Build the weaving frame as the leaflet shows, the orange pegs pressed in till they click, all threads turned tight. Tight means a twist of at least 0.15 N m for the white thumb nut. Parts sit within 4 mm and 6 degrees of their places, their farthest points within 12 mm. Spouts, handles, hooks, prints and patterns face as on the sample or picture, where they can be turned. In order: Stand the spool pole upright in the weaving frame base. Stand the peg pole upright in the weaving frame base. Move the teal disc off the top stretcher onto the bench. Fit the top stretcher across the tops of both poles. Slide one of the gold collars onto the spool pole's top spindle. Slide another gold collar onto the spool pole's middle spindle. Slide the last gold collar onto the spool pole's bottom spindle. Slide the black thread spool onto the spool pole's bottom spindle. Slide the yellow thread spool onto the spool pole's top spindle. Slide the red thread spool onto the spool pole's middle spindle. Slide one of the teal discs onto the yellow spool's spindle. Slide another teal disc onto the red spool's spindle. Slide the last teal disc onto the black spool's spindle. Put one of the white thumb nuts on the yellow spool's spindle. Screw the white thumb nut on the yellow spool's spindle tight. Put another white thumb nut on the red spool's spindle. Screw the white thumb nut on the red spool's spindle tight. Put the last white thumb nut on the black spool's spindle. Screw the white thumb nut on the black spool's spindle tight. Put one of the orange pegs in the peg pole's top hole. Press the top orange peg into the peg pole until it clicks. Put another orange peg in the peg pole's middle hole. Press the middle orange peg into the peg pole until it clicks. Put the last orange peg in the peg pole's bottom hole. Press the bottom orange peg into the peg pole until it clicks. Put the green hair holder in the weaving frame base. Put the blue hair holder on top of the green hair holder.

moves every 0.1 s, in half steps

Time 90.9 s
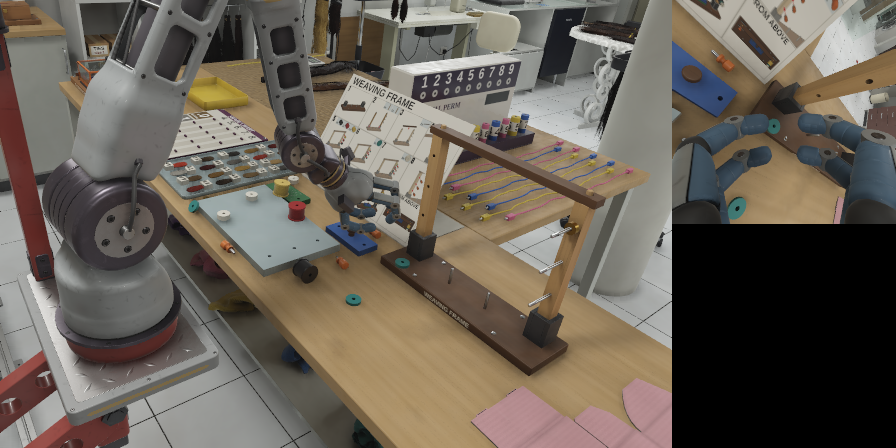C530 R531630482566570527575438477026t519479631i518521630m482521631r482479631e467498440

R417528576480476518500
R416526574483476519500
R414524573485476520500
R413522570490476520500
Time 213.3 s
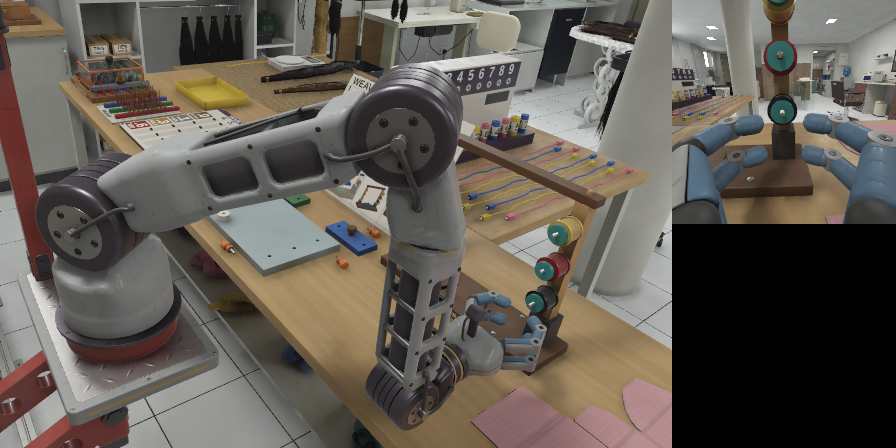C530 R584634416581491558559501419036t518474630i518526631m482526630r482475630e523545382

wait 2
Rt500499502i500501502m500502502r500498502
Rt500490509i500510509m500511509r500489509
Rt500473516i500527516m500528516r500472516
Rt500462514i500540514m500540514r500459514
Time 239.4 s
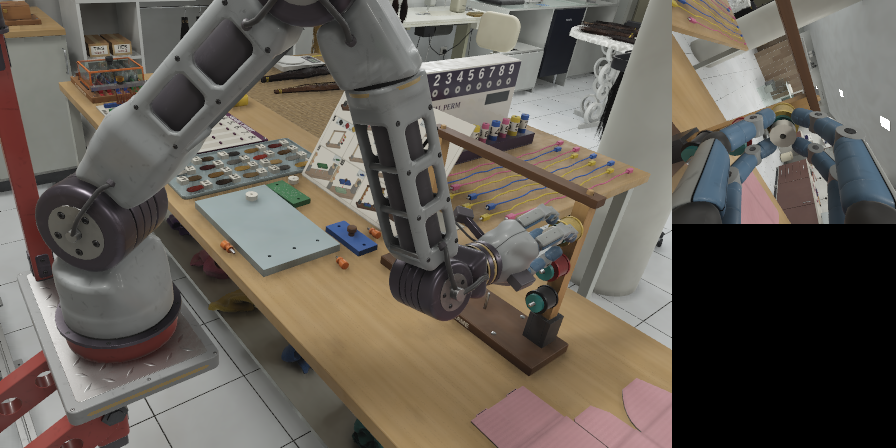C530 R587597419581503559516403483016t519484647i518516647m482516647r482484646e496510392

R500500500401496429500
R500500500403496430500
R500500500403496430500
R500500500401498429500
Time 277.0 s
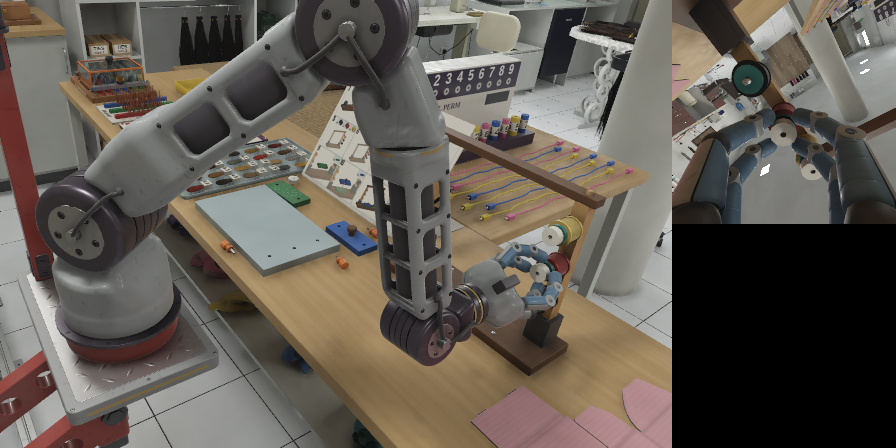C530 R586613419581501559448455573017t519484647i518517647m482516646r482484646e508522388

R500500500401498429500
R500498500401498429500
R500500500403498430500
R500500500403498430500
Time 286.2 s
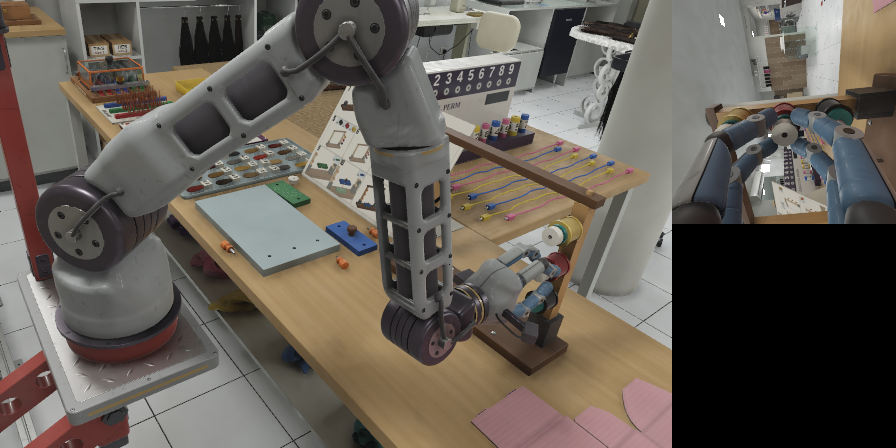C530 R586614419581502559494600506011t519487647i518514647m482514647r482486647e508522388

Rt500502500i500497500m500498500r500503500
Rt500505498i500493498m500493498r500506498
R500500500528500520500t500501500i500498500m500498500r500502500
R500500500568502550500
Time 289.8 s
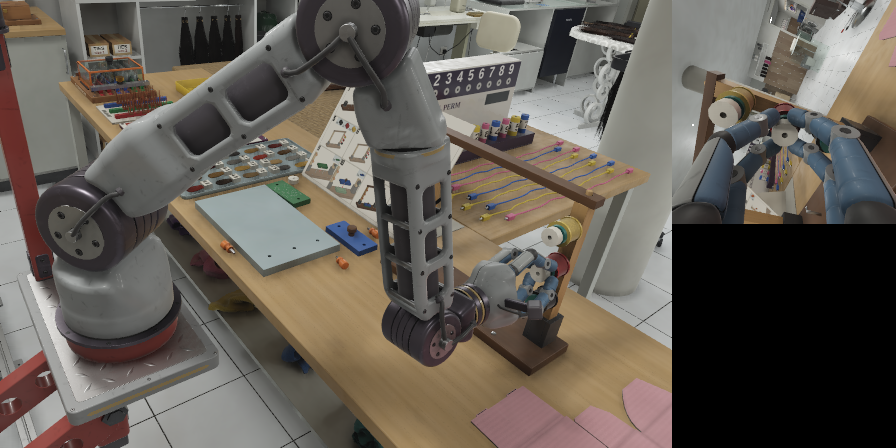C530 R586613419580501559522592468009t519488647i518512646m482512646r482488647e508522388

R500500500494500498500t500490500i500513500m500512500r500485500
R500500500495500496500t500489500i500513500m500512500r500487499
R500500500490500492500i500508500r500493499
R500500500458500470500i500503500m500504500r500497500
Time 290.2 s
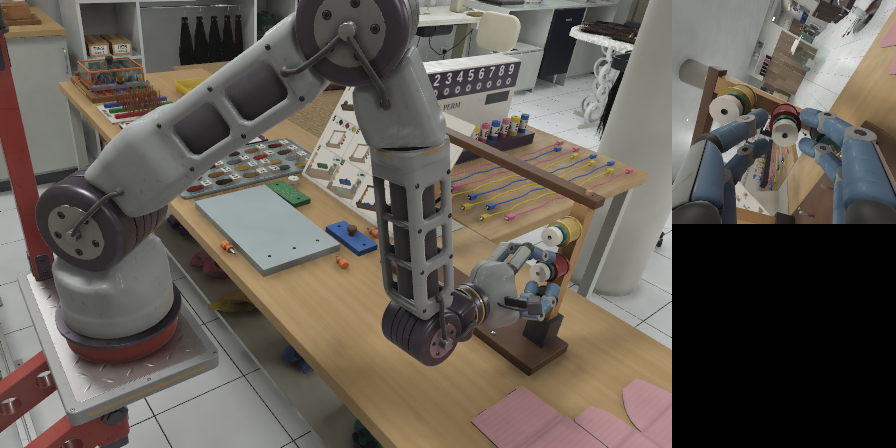C530 R586613419581501559527588461033t519476647i518525646m482525646r482475646e508522388

R500500500423498445500
R500500500406498433500
R500500500403498430500
R500500500403498430500
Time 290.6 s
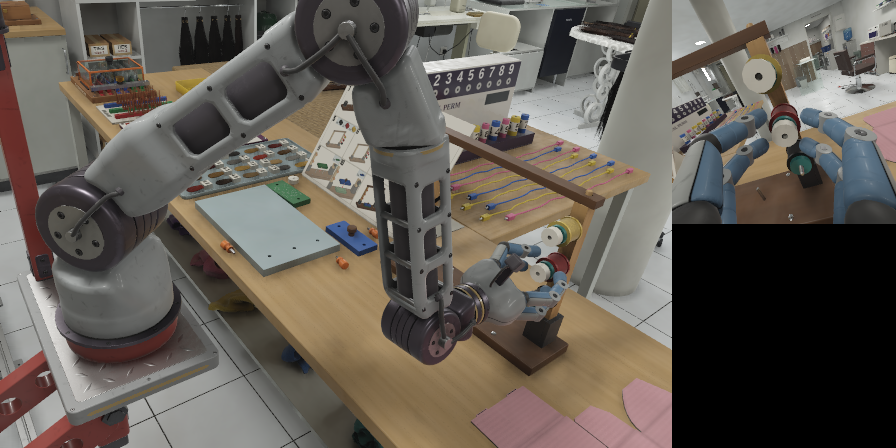C530 R586613419581502559557523421034t519475647i518525646m482525646r482474647e508522388

R500500500403498430500
R500500500403498430500
R500500500403498430500
R500500500403498430500
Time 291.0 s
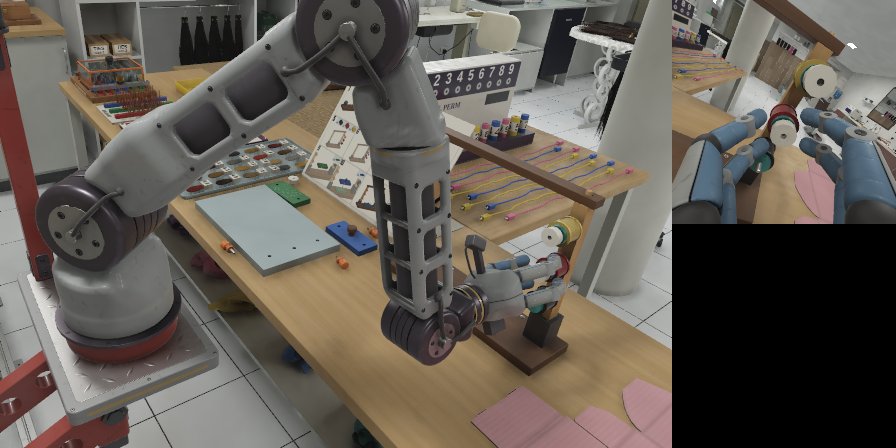C530 R586613419581501559547439436034t519475647i518525646m482525646r482474647e508522389

R500500500403496430500
R500500500403496432500
R501500498403498430500
R500500500403498430500
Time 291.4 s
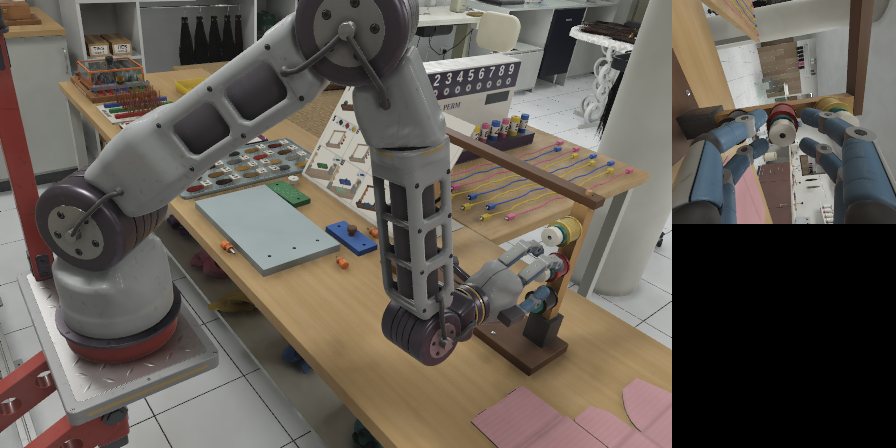C530 R586614419581501559503400499034t519475647i518525646m482525646r482474647e508522388

R500500500403498430500
R500500500403498430500
R500500500403498430500
R500500500403498430500
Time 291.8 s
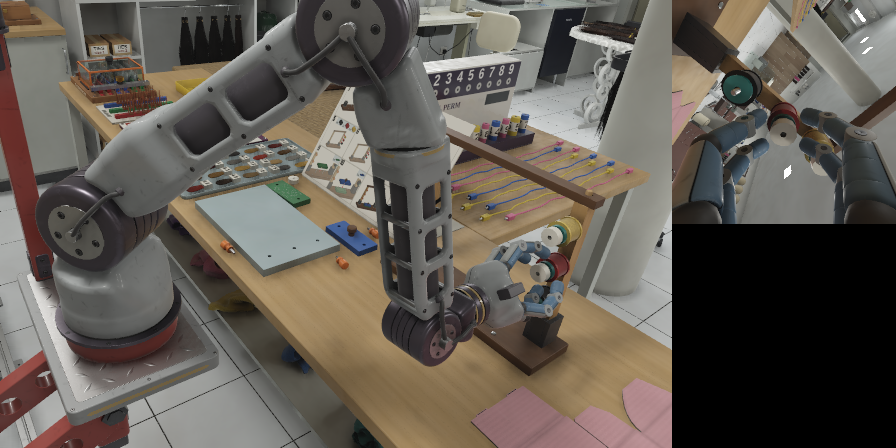C530 R586613419581501559456435562034t519475647i518525646m482525646r482474647e508522388

R500498500403498430500
R500496500403498430500
R499492502403498430500
R496492505403498430500
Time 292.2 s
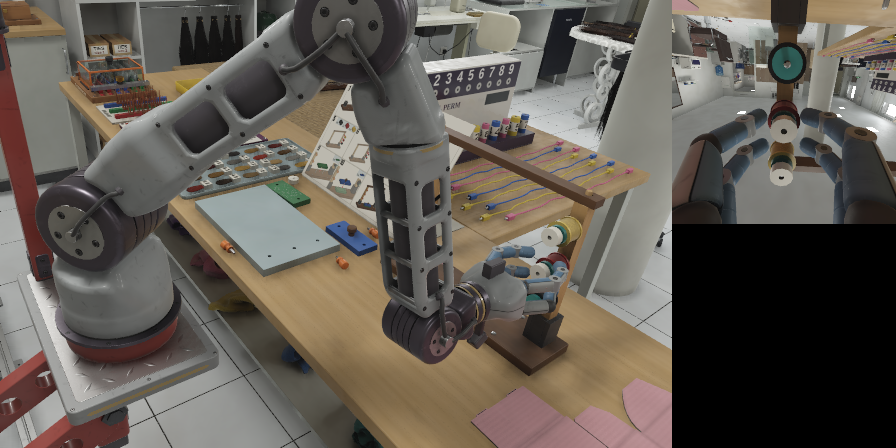C530 R586612419581501559441518579034t519475647i518525646m482525646r482474647e507521388

R494492508403498430500
R494496510403498430500
R493502512403498430500
R490506513403498430500
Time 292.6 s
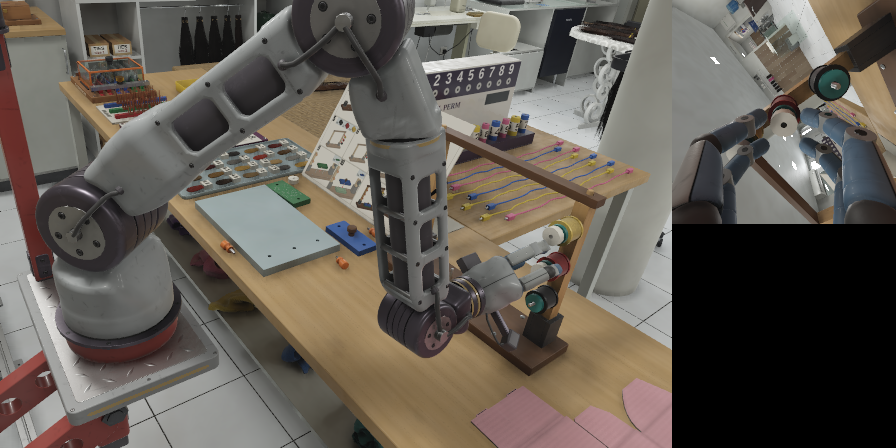C530 R584612421581501559470587538034t519475647i518525646m482525646r482475647e507520390

R490508513410498435500
R495508507443498459500
R499504502478500485500
hold
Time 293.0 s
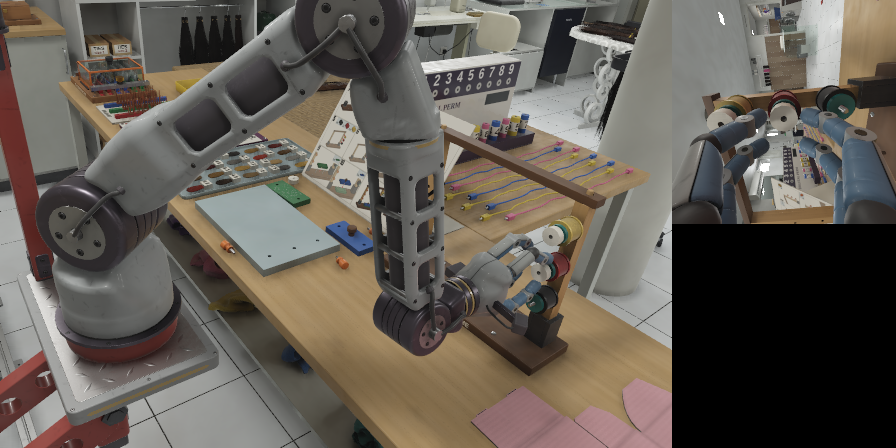C530 R583613423581502559494600505034t519475647i518525646m482525646r482475647e507521391

hold
Rt500502500i500499500m500499500r500502500
Rt500505500i500495500m500496500r500505500
Rt500508500i500492500m500492500r500508500
Rt500505500i500490500m500490500r500505500
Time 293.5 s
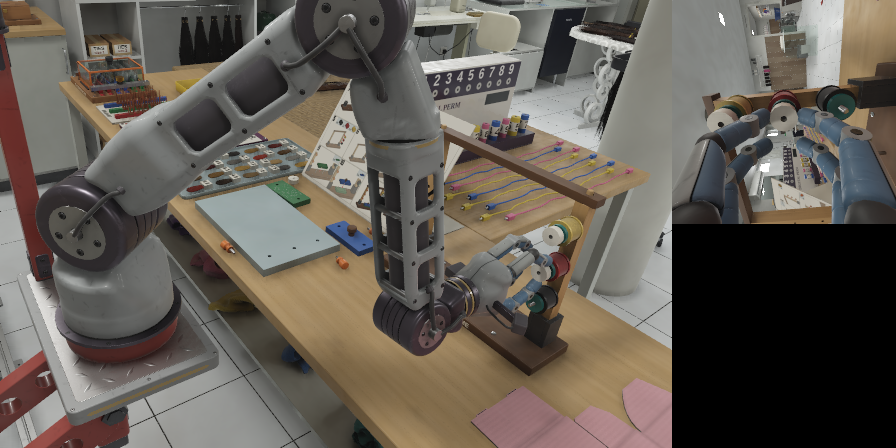C530 R583613423581502559494600505025t519480647i518521647m482520646r482480647e507521391

Rt499500500i500499500m500496500r500505500
Rt500499499i500501499m500496500r500505500
Rt500505498i500494498m500498499r500504499
Rt500510497i500488496m500493497r500508496
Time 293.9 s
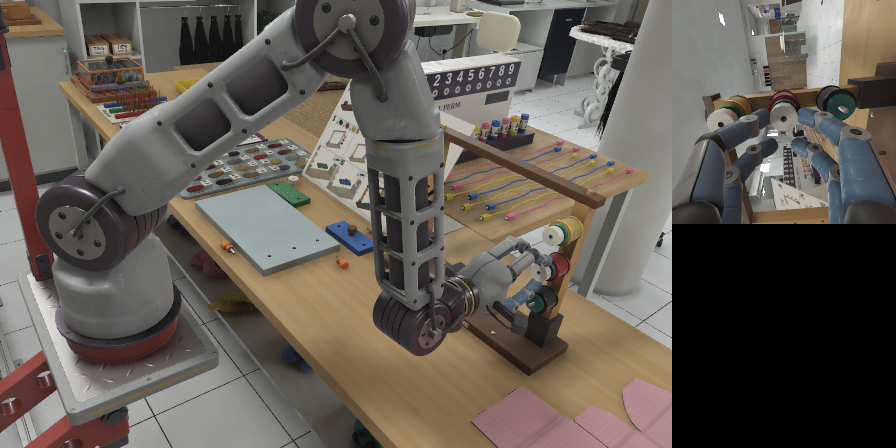C530 R583613423581502559494600505024t519480646i518521646m482515646r482485646e507521391

Rt500512496i500484495m500489495r500511495
R501500498t500511497r500509496
Rm500495498r500505498
Rr500501500
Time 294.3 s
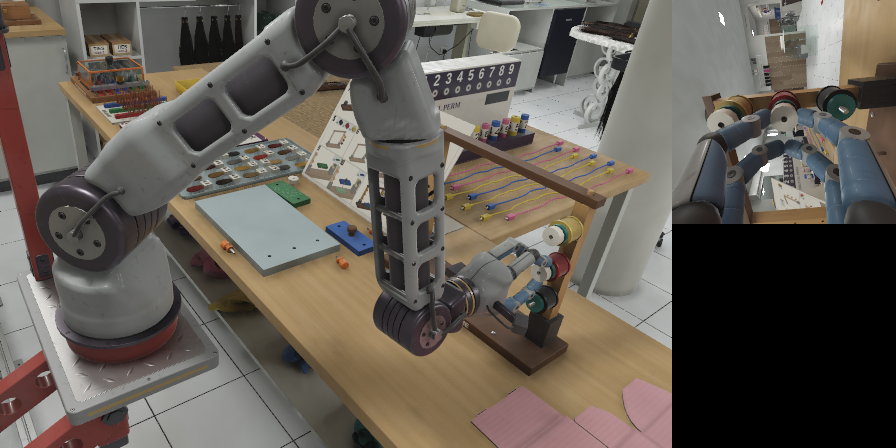C530 R583613423581502559494600505023t518481647i518520646m482507642r482493642e507521391

R500500500507500505500
R503494499537500526500
R503488497568502550500
R505486493583502560500
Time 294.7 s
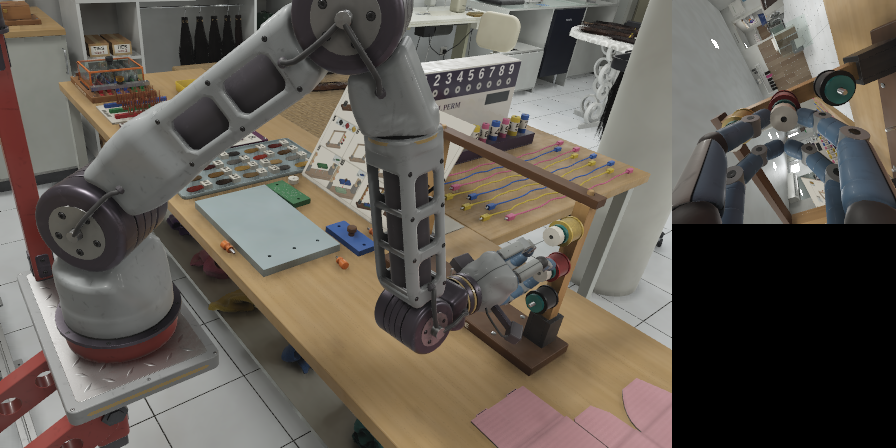C530 R584611422581502559471588538023t518481647i518520646m482507642r482493643e507520391

R506486492585502561500
R508490490585502561500
R508492490586502563500
R509494489586502563500
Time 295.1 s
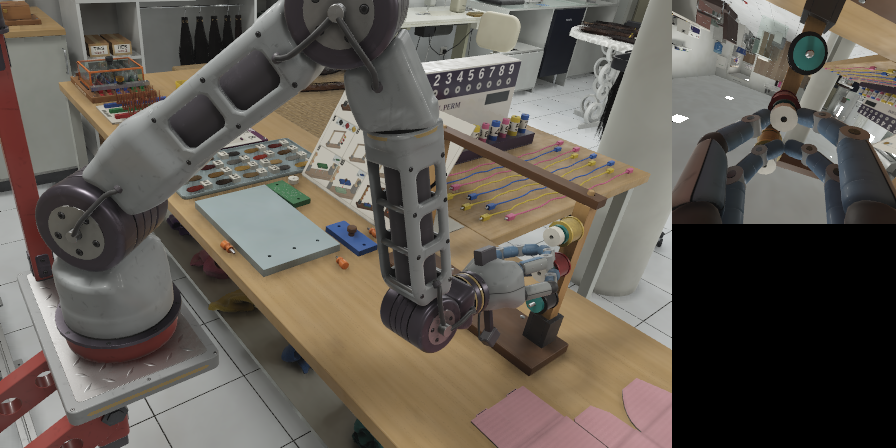C530 R586609420581502559443528577023t518481647i518520646m482507642r482493643e505519390

R510498487587502562500
R510502487587502562500
R510504487587502562500
R509506489586502563500
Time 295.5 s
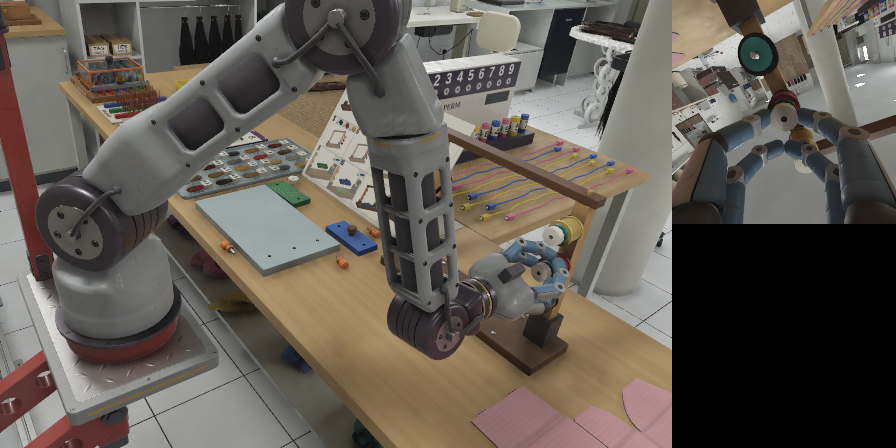C530 R588610417581501559449451571023t518481647i518520646m482507642r482493643e506519388

R506510490586502563500
R506512492587502562500
R505514493587502562500
R504514495587502562500
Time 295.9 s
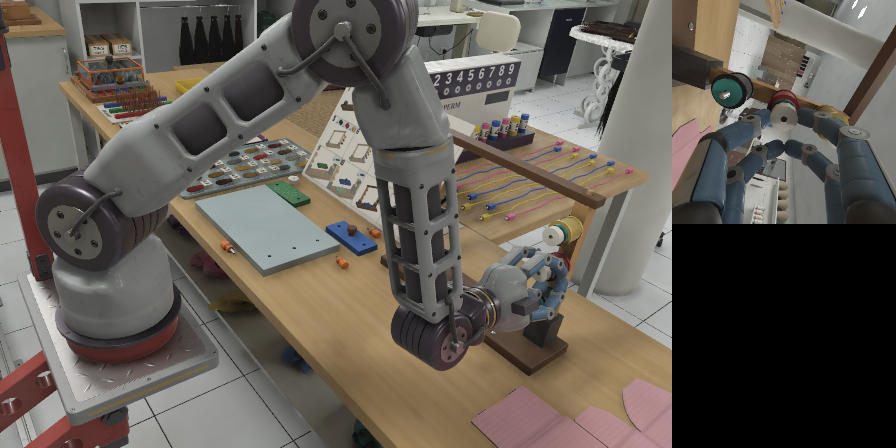C530 R589612415581502559485404522023t518481647i518520646m482507642r482493643e507522387

R501516498587502562500
R500516500587502562500
R497514501580502559500
R497508501549500538500
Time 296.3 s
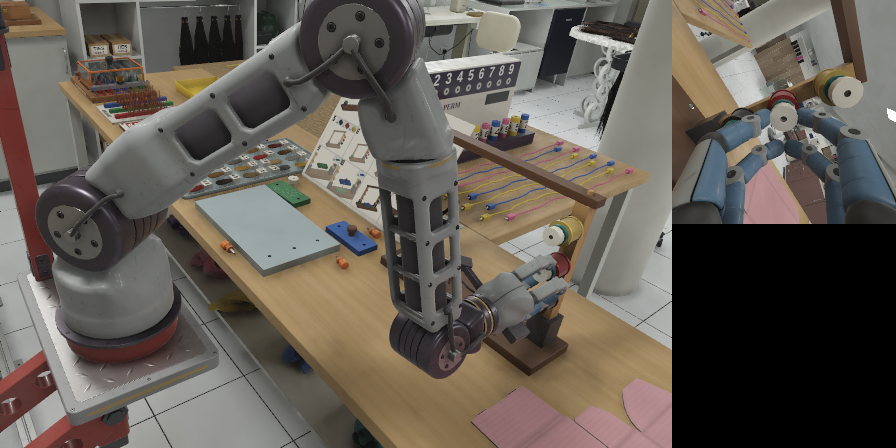C530 R588616416581502559528410465023t518481647i518520646m482507642r482493643e509524386

R499502502518500514500
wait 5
R498498499
hold
hold
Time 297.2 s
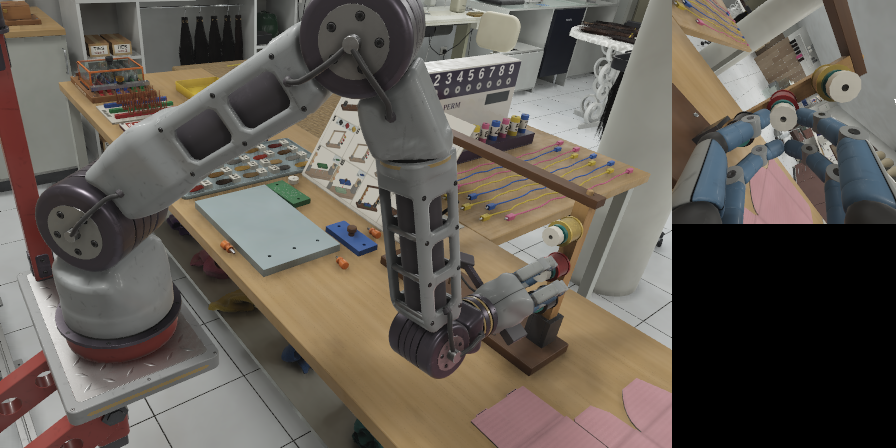C530 R588616416581502559530412463023t518481647i518519646m482507642r482493643e509524386

hold
R499502502522500515500t500518492i500477490m500489495r500511494
R497506503544502531500t500527486i500465481m500478487r500523486
R496506505552502536500t500530484i500462479m500476485r500525484
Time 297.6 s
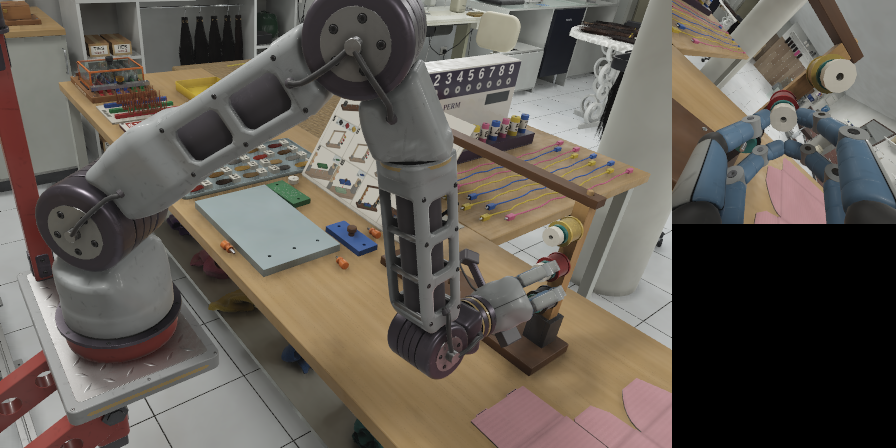C530 R588617416581502559541427446021t518481646i518519646m482505642r482495642e510525386

R496506505552502536500t501530485i500461479m500475485r500525485
R495504507552500536500
R493504506547500532500i500461478
R496502505530500521500
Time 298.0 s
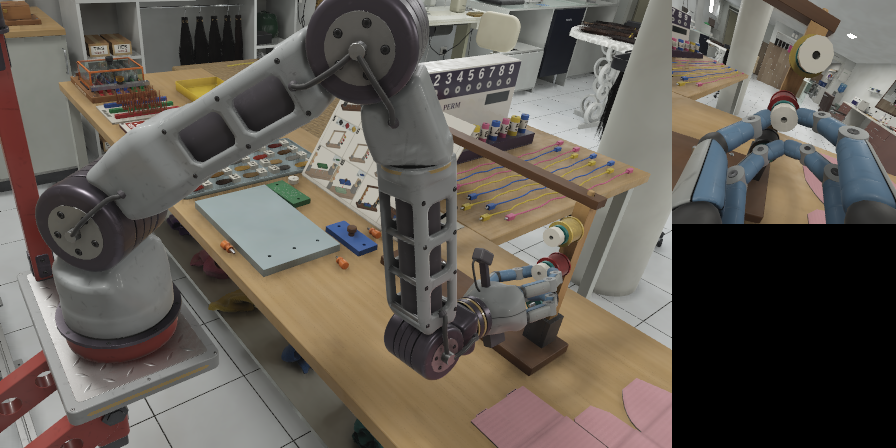C530 R587618417581501559555461426021t518482646i518519646m482505642r482495642e511526387

hold
hold
hold
R497500503520500515500
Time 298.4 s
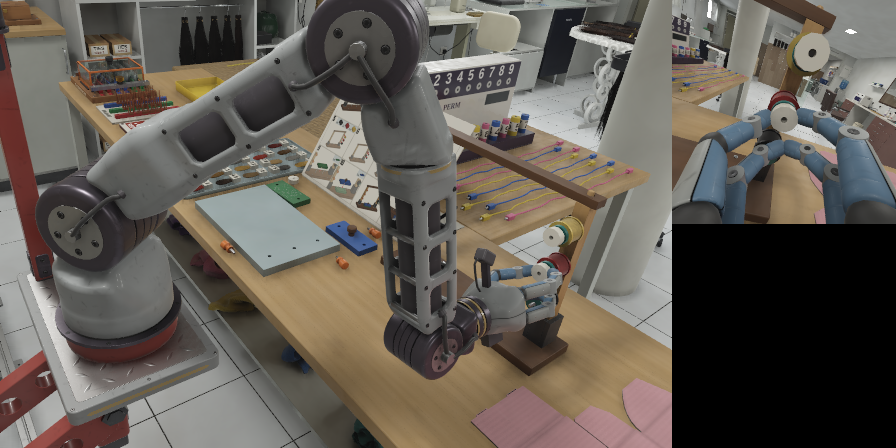C530 R587618418581502559556465425021t518482646i518519646m482505642r482495642e511526387

R495500507540502529500
R493500506548502535500
R493500506547502532500
R497500503530500521500
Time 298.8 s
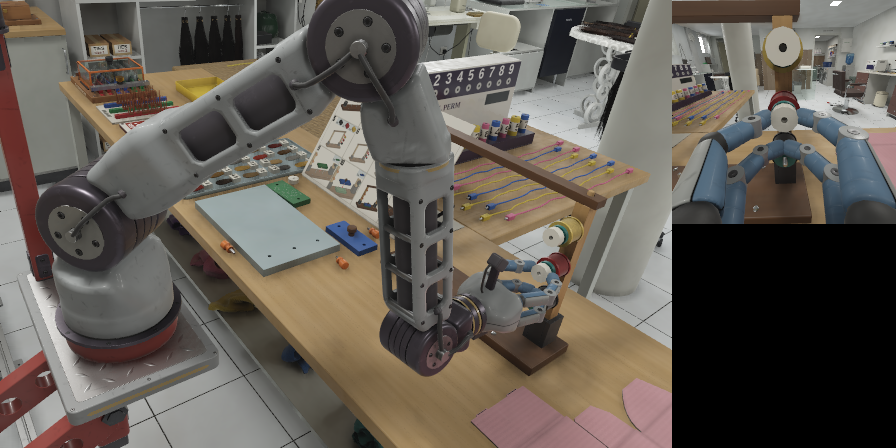C530 R586618419581502559559504419021t518482646i518519646m482505642r482495642e511526388

hold
hold
hold
R497498503520502515500i499460478r500525484
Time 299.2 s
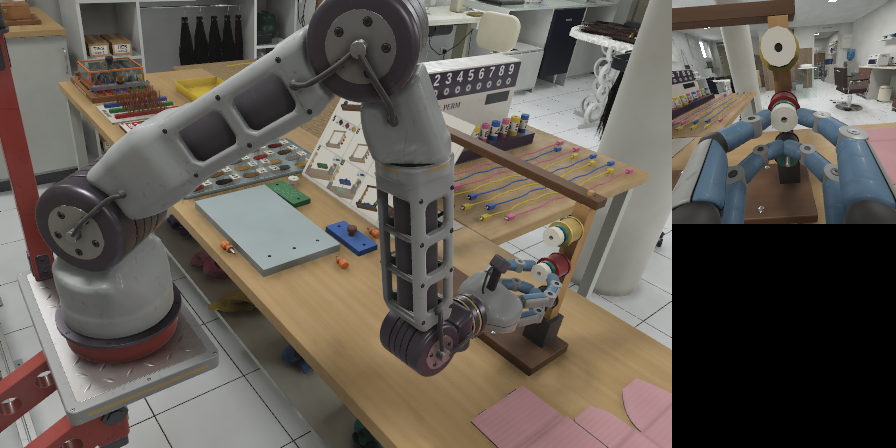C530 R586618419581502559559508420021t518482646i518519646m482505642r482495642e511526388

R495498507540502529500i499460478
R495496507548500535500i499460478
R495496507545500532500i499460478
R496498505528502520500i498460477
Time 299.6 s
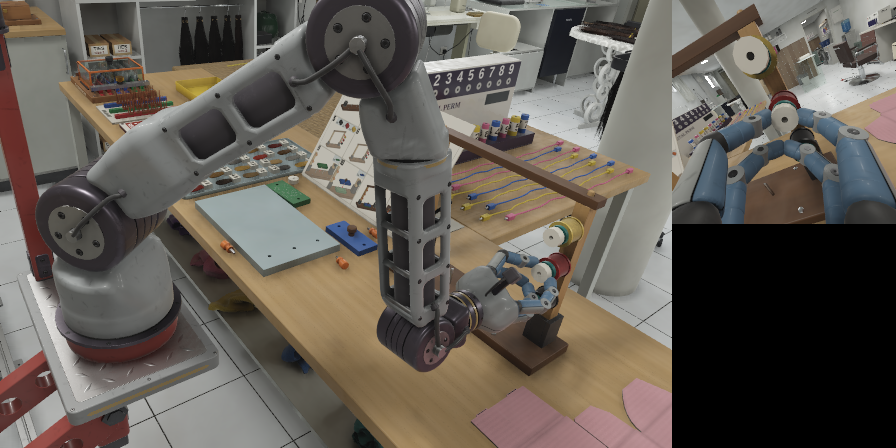C530 R585617420581502559552546428021t518483646i518519646m482505642r482495642e510525389

R499498502512500507500i498459477
Ri498459477
R500500500500500500500i498459477
Ri498459477
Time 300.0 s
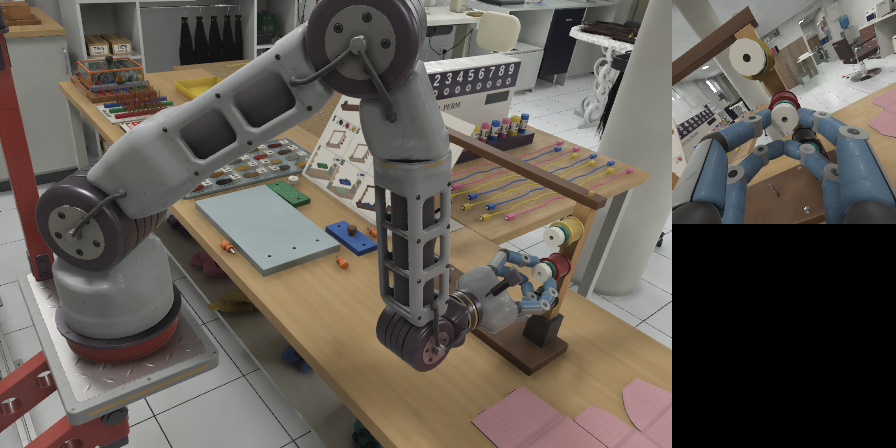C530 R585617421581502559551548429021t518483646i518519646m482505642r482495642e511525389

Ri498459477
Ri498459477
R500498500i498460477
Ri498459477
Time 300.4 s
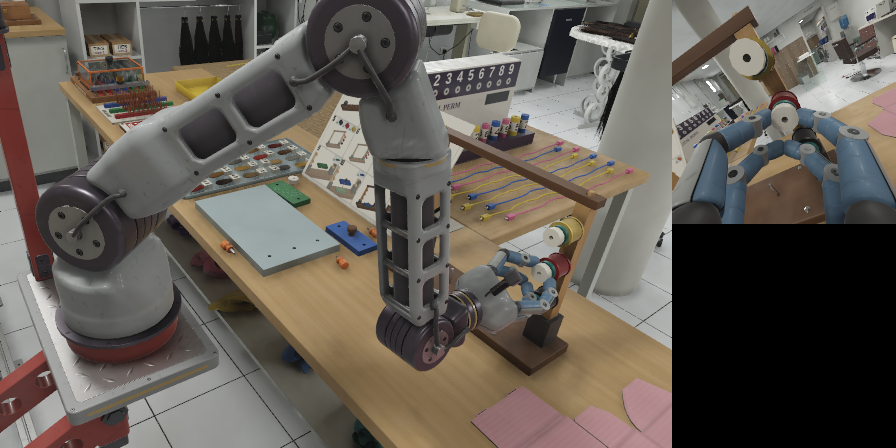C530 R585617421581502559551548429021t518483646i518519646m482505642r482495642e510525389

Ri498460477
Ri498460477
Ri498459477
Ri498459477
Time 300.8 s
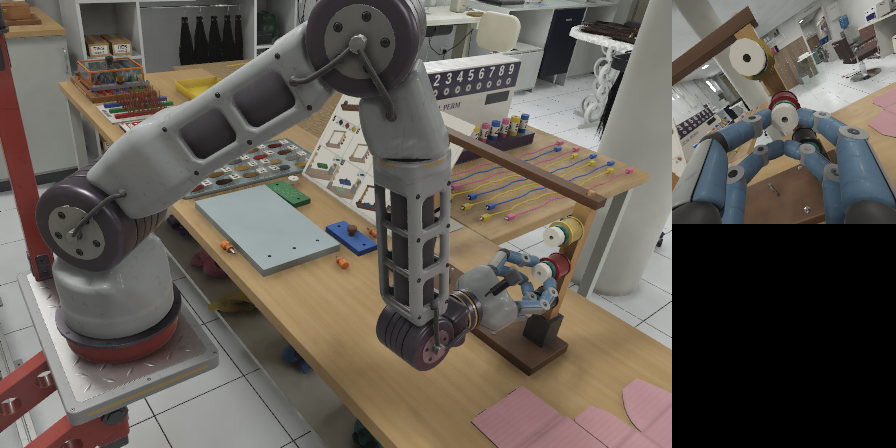C530 R585617421581502559551548429021t518483646i518519646m482505642r482495642e510525389

Ri498459477
R500500500502500501500i498460477
R497498501515500511500i498460477
R497496503533500524500i498460477
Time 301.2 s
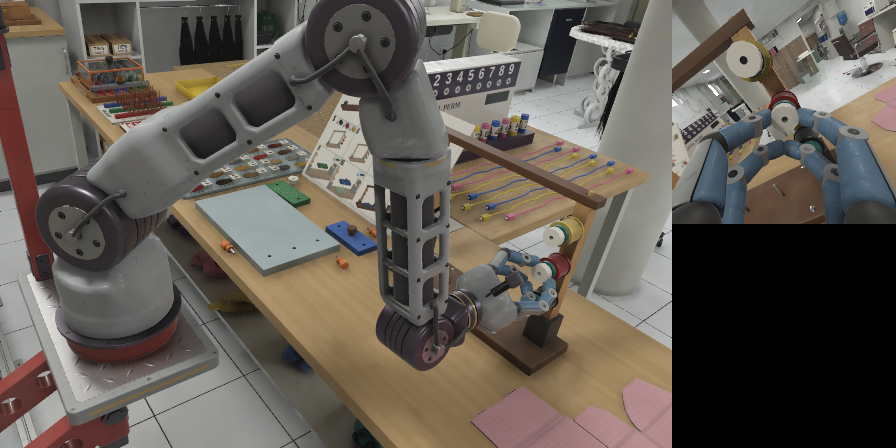C530 R585617421581502559548556433021t518483646i518520647m482505642r482495642e510525389

R496494505545502532500i498460477
R495494507547502534500i498459477
R495498507535500525500i498460477
Rt500527486i498460478
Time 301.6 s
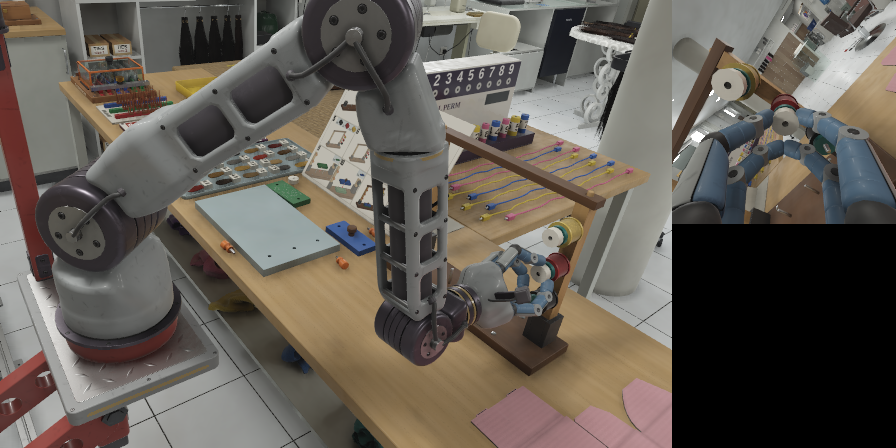C530 R584615421581501559535580451019t518484646i518519646m482505642r482495642e509523389

Ri498460477
Ri498460477
Ri498460478m500476485
R498502504i498460478
R498498504i498460478
R499498502i498460478
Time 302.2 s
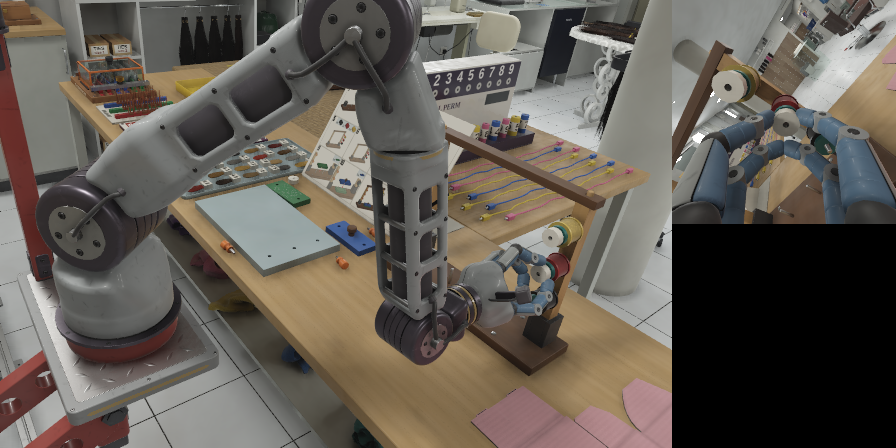C530 R584615421581501559534580451019t517485646i518520647m482505642r482495642e509523389

Rt501525487i498460478r500524485
R498500504t501524487i498460478m500477485
Ri498461479m500477486
Rt501522489i498464481m500479487r500521487
Rt501510496i499482494m500490495r500510495
Rt500499500i500499500m500499500r500501500
Ri500500501m500501500r500499500
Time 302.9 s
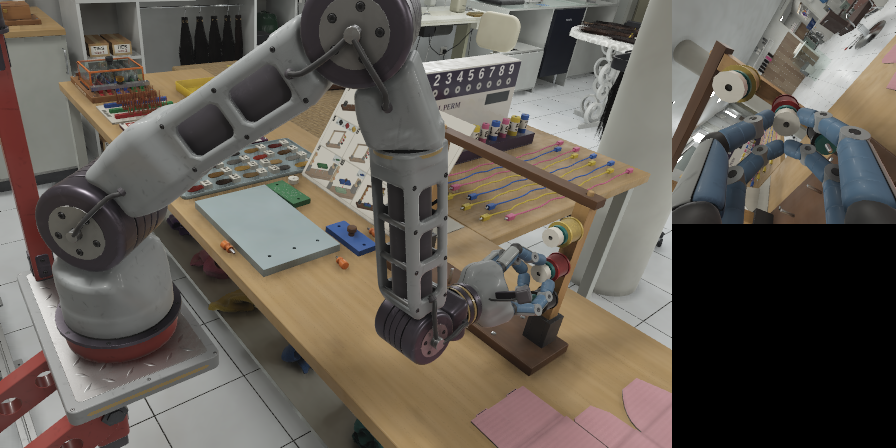C530 R584615421581501559534580451022t518484646i518522647m482506643r482493643e509523390

Rt500499500i500499500
Ri500499499m500500499r500500499
Rt500498500i500500499m500501500r500499500
Rt500494500i500504499m500507501r500493501
Rt500493500i500505499m500514503r500487503
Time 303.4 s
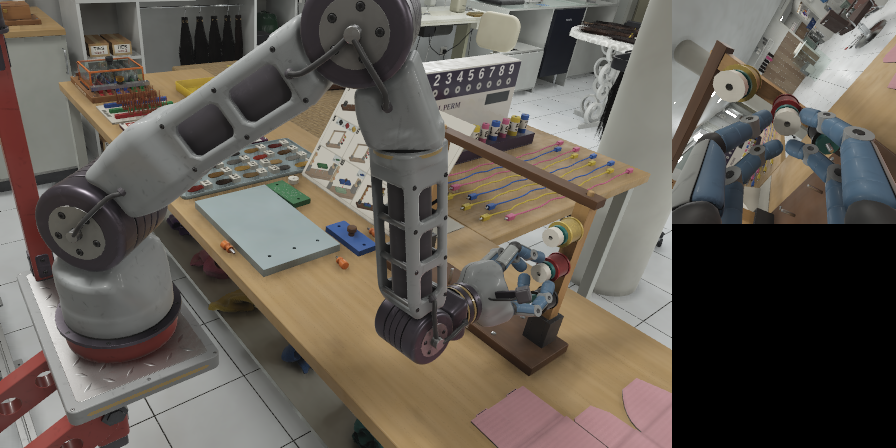C530 R584615421581501559534581452030t518479646i518525647m482510643r482489643e509523390

Rt501495500i500505499m500514503r500486503
Ri500502500m500511503
Ri500499501m500506502r500494502
Ri500497500m500504501
Ri500497500
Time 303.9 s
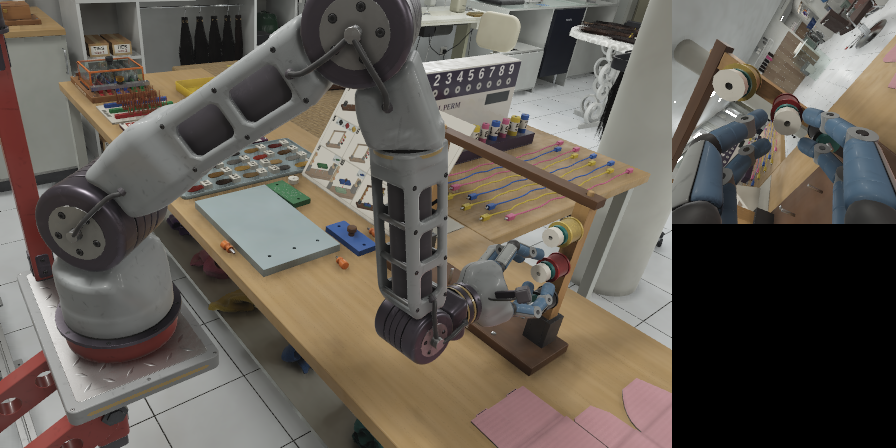C530 R584615421581501559534581452035t519476646i518526647m482524646r482476647e509523390

Rt500499501r500499500
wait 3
R496500498
R493500495
R486500488
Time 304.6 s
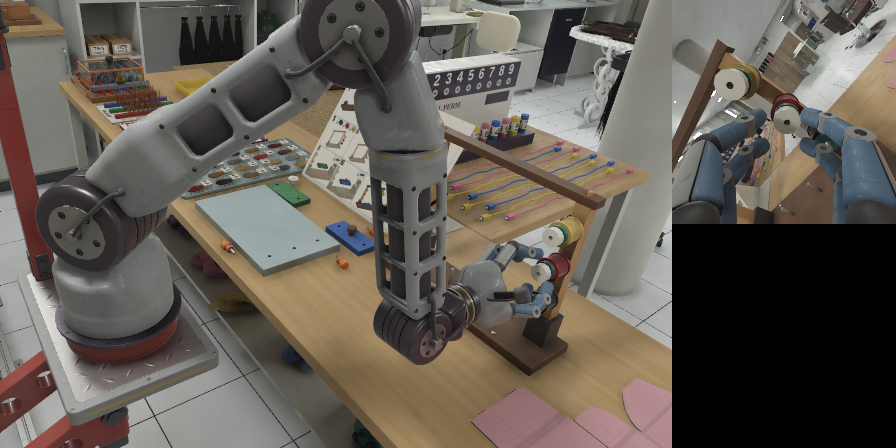C530 R584615421581501559534581452034t519475647i518525647m482525647r482475647e509523389

R477500482
R473500480
R475500481
R481500488
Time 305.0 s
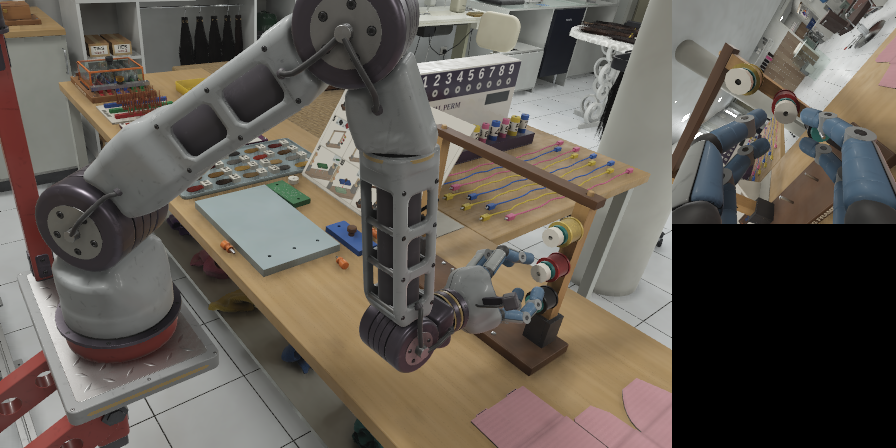C530 R578615417581501559534581452034t519475647i518525647m482525647r482475647e507522386

R490498492
hold
hold
R500502500499500502500
